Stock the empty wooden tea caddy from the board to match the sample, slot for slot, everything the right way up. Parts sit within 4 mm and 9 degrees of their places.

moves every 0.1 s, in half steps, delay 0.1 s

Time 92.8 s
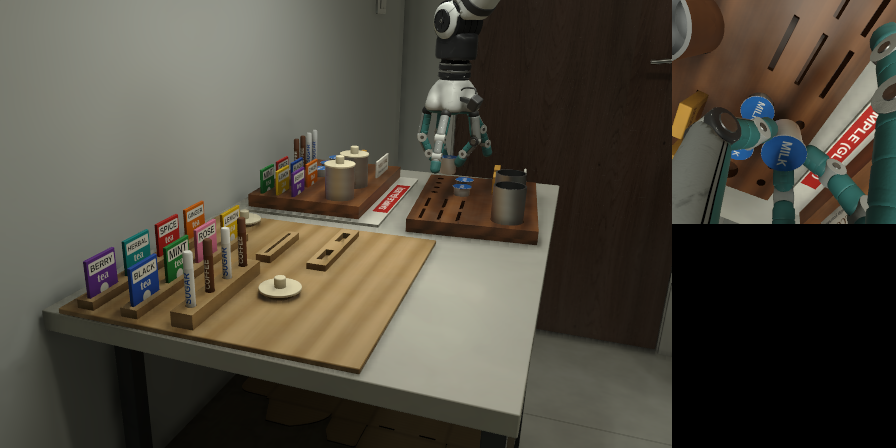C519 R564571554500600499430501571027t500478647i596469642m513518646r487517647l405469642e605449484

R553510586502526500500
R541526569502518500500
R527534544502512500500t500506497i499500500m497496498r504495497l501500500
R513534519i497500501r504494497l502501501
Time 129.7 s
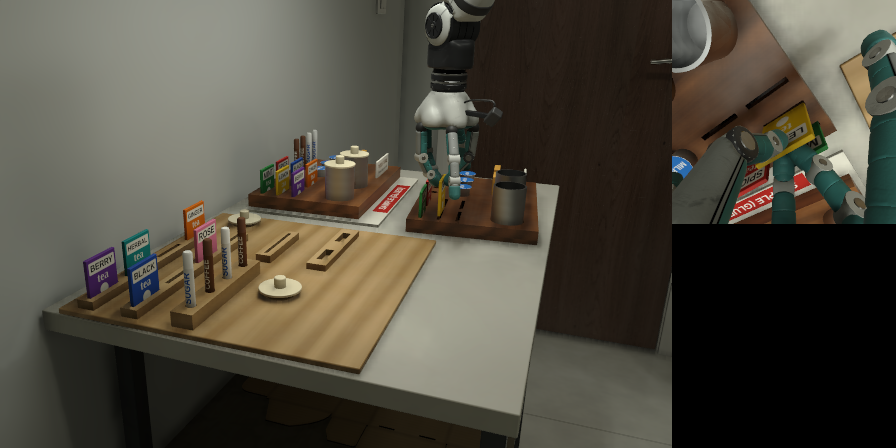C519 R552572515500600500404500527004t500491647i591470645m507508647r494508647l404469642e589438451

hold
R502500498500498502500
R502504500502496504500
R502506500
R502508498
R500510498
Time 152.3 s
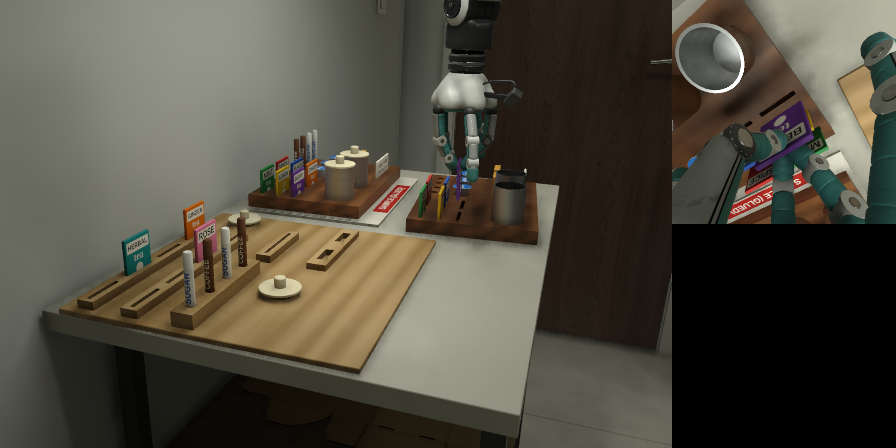C519 R560568513499600499404500527003t500491646i590471645m506507648r494507647l411471645e593434449

R504518498
hold
R500498498
hold
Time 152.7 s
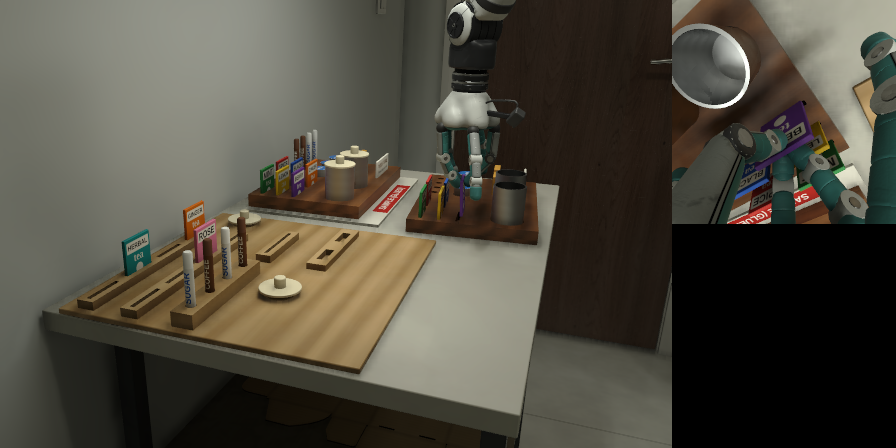C519 R560572513500600499404500527003t500491646i590471645m506507648r494507647l411471645e593435451

hold
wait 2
R500498496i499500501m493493494r506495496
hold
Rt500505498r505494496
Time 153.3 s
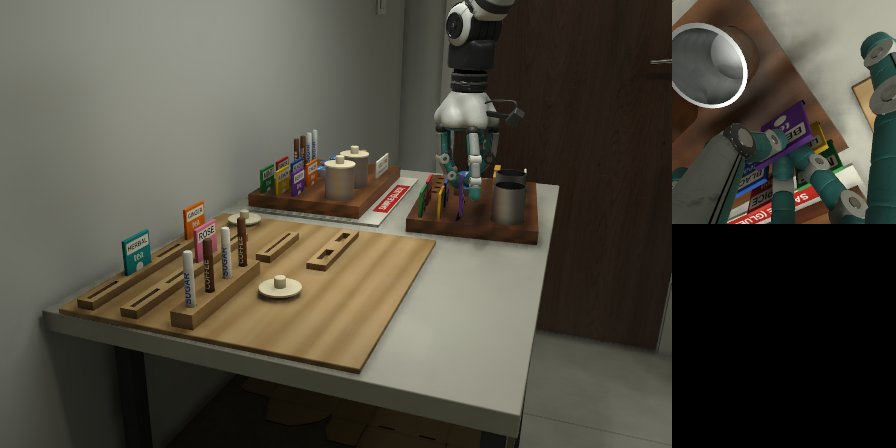C519 R560572513500600499404500527003t500491646i590471645m506507647r494507647l411471645e593435450

hold
hold
R500500498502500502500
R500502498506502506500
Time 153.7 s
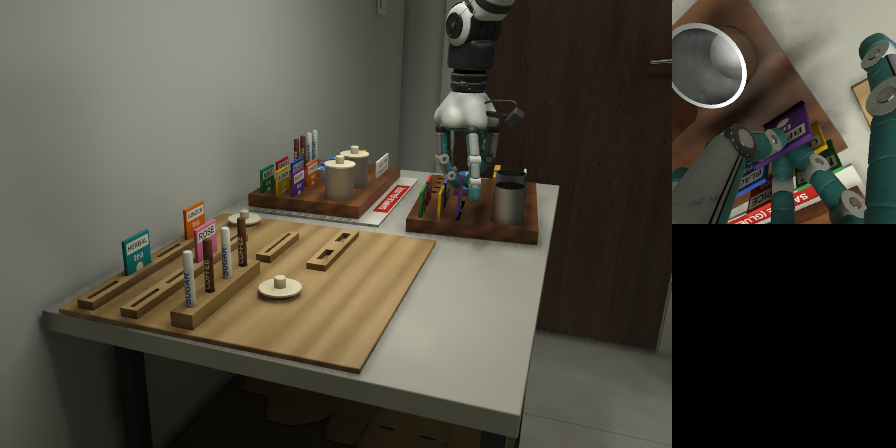C519 R560572513499600500404499527003t500490647i589471645m506507647r493507647l411471645e593435450

R500506498507504508500
R502508500
R502510500
R502508498
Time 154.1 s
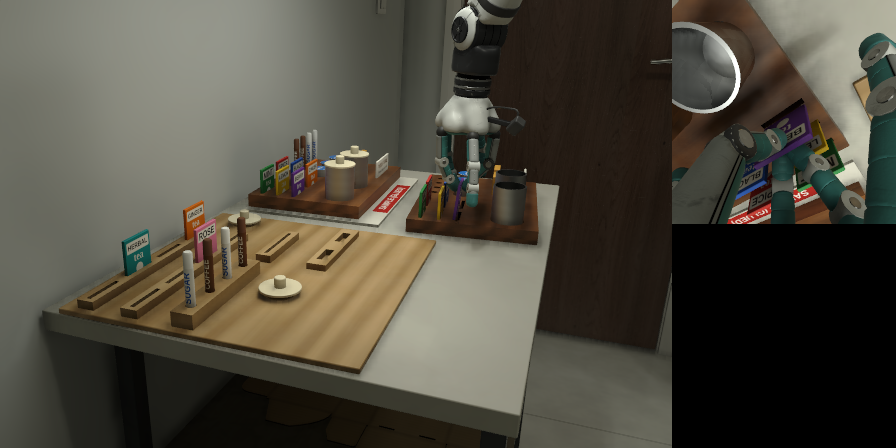C519 R560574513496600503404495529003t500490647i589471645m506507647r494507647l411471645e593435451

R502510498t500507497
R502514498
R502494498t500508496m495494496
hold
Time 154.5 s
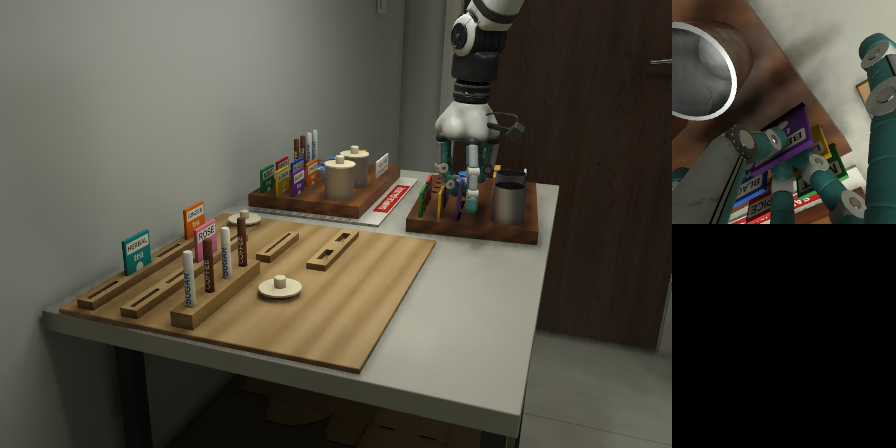C519 R560575513496600503404495529002t500490647i589471646m506506647r493506647l411471645e593436451

hold
hold
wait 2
R502492498
R502488498
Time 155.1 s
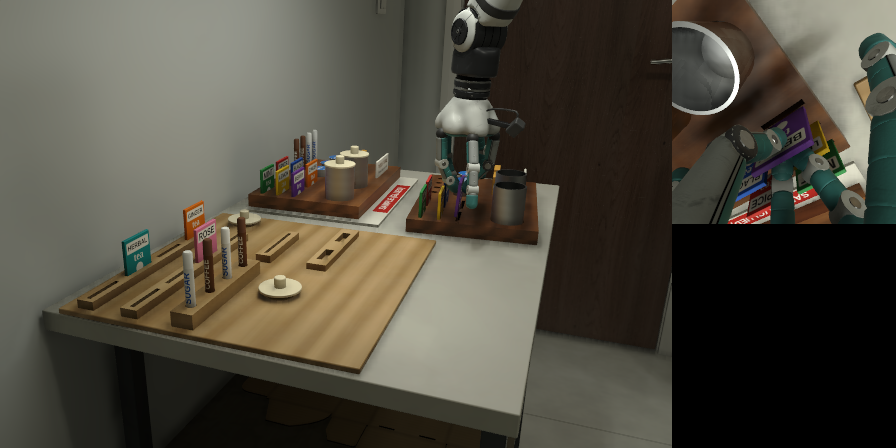C519 R560574513496600503404495529003t500490647i589471646m506506647r493507647l411471645e593435450

hold
hold
hold
R500500500498500496500
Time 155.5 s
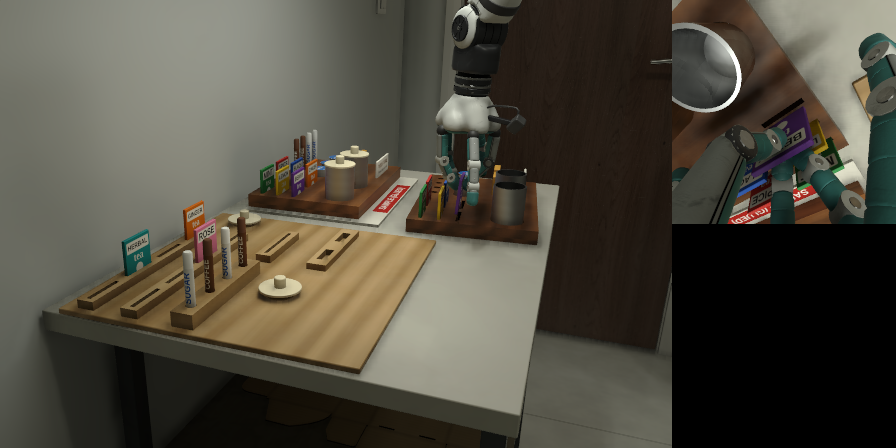C519 R560573513496600503404495529003t500490647i589471646m506506647r493507647l411471645e593435450

R498502500495498490500
R496506498495498488500
R498508498
R502508498
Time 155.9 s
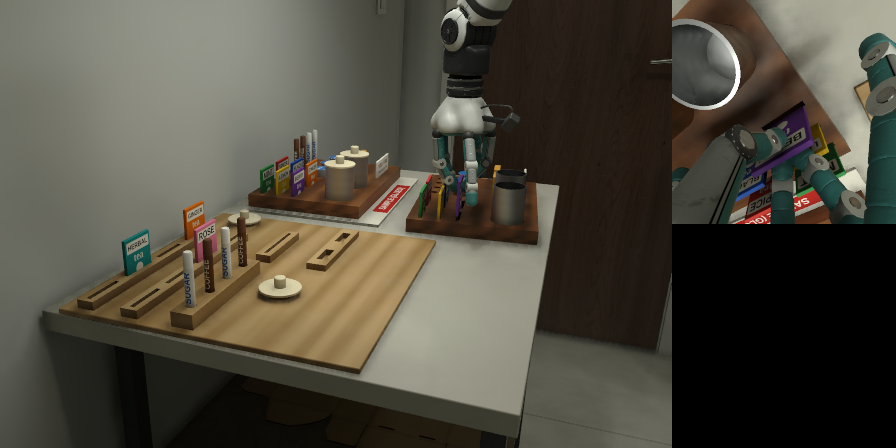C519 R559574513503600500404502528003t500490647i589471646m506506647r493507647l411471645e591437451

R504508498
R502510498
R500510500
R500508500
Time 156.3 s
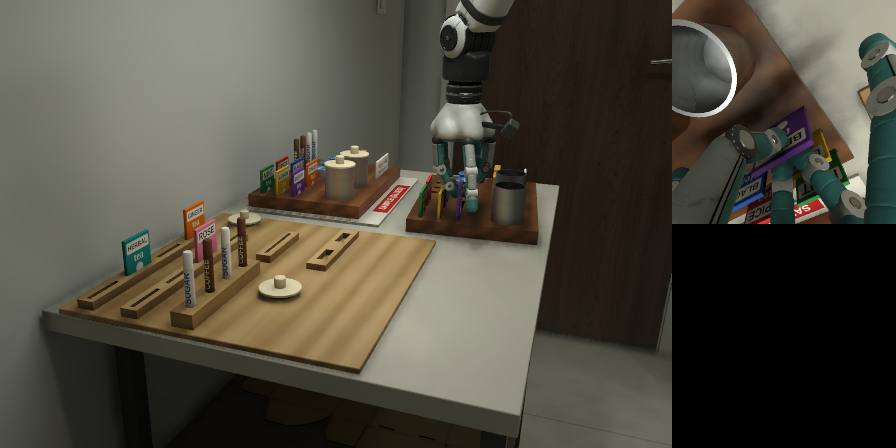C519 R559577513502600500404502528003t500490647i589471646m506506647r493507647l411471645e590439453

R502508498
R502510498
R502510498t500508495m495495497
R500506498
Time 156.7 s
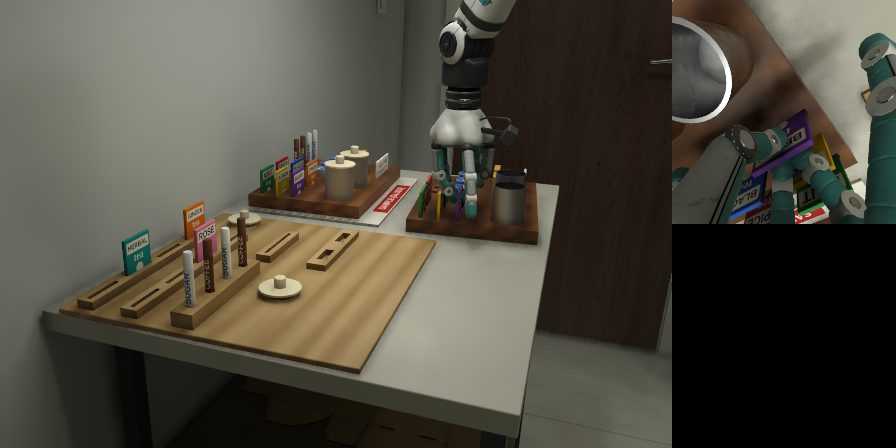C519 R559579513502600500404502528003t500490647i589471646m506507647r493507647l411471645e590440454

R500502498
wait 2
Rt500505497m496496497r504496497
R502500498t500502499m499499499r501499499
Rt500499500m500501500r500501500
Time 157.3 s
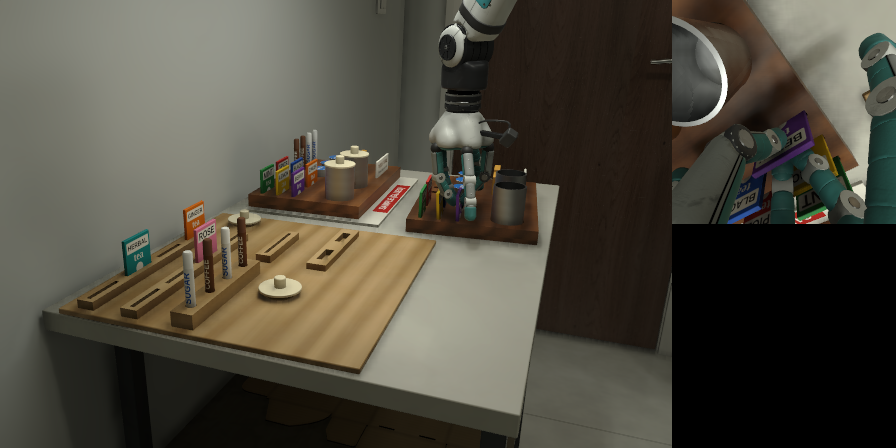C519 R559580513502600500404502528003t500489647i589471646m506507647r493507647l411471645e590440454

R502498498m501501500r500501500
Rt500499500r500501500
R502492500t500499500m501501500r500501500
R502470500t500497500m502503500r498503500
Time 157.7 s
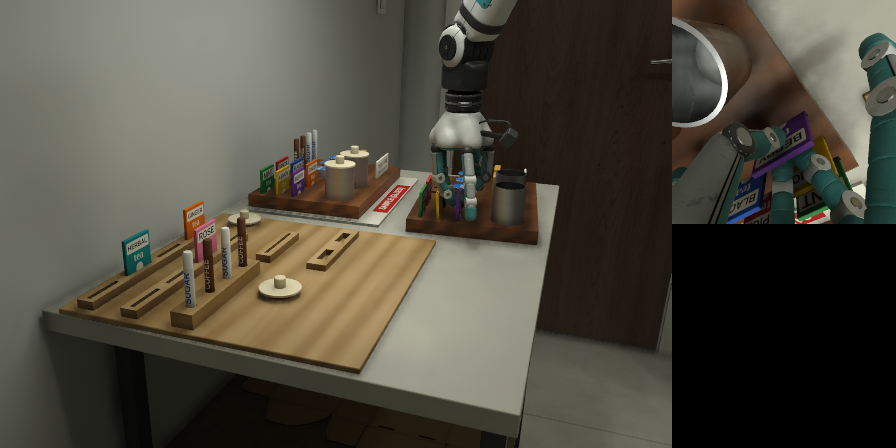C519 R559580513502600500404502528006t500488647i589471646m507508648r492508648l411471645e590440454

R502448498t500495499i509497495m503505499r498504499l491497495
R502460498t500497499i513496492m502504499l487496492
R500484498i518494489l483494489
Rt500501500m500501500r500501500l487496491
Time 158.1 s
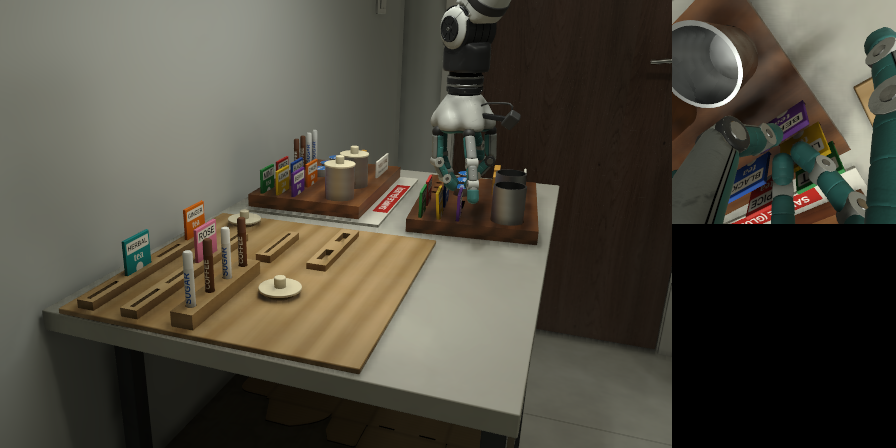C519 R559572513502600500404502528014t500484646i598468641m509512647r491511647l402468641e591436451

Ri511496491l489496491
Ri507498494l493498494
R498496494t500498500m501502500r499502500
R481488485i503499497
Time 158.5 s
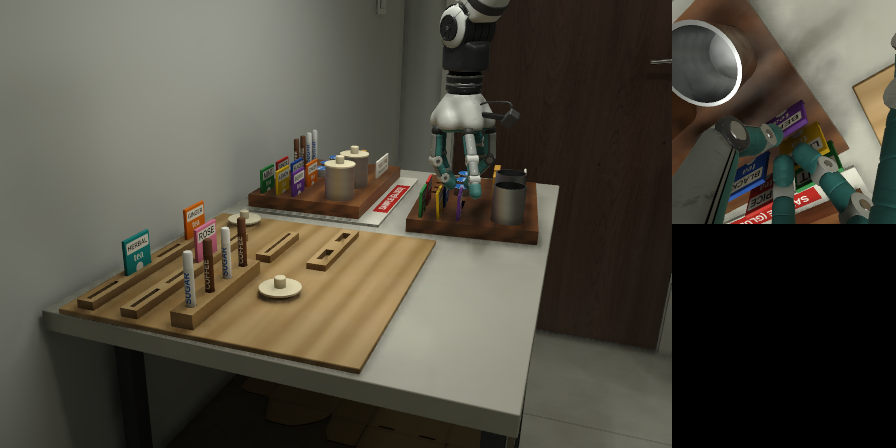C519 R559572513502600500404502528014t500485646i611464631m509512647r491512647l389464631e591436450

R458480471500500502500
R430480453500500504500t500499500l499500499
R409486439500498504500
R399490431500496506500
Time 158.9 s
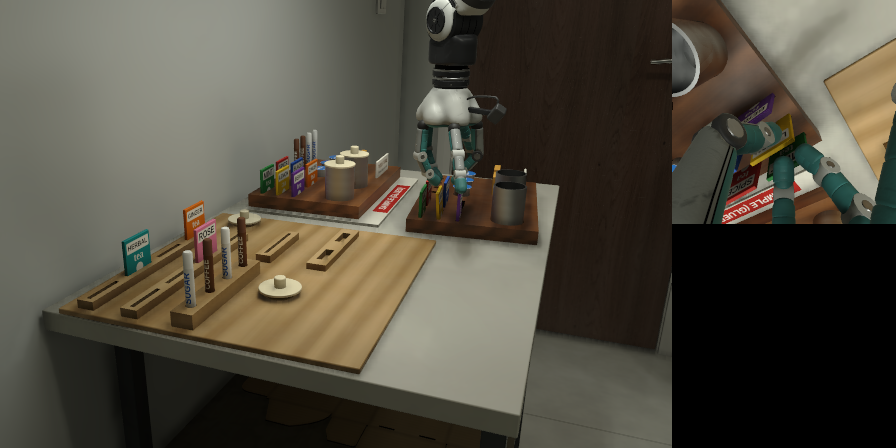C519 R547569505501600500404501528018t500483646i612463629m510514647r490514647l388464630e586434445

R394492430502498506500
R394494430502498506500
R395496432501498508500
R401496435501498508500
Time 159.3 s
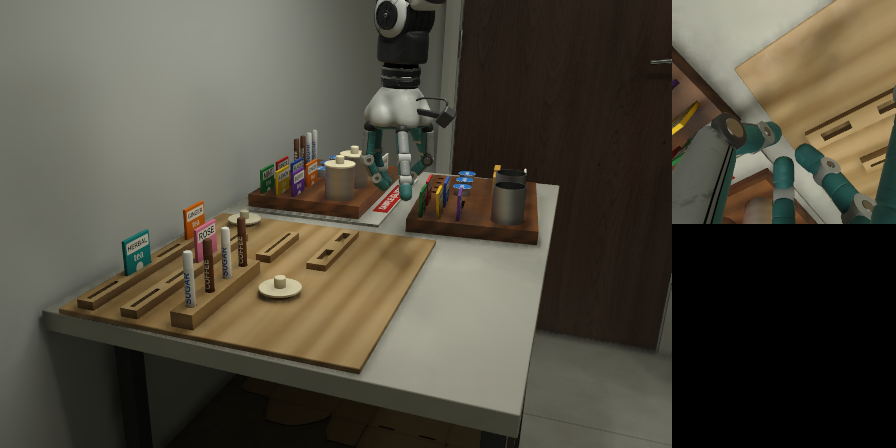C519 R523568490497600502403497526019t500483646i613463629m510514647r490514647l388464629e576434437

R411496442500498506500
R430498453
R451498468
R477498484500498502500
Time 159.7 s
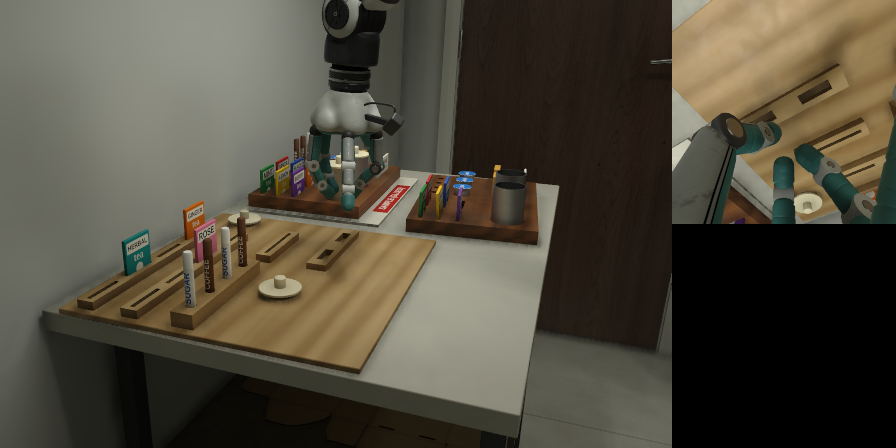C519 R505568478494600502403494525019t500483646i613463629m510514647r490514647l388464629e569437432

hold
hold
hold
hold
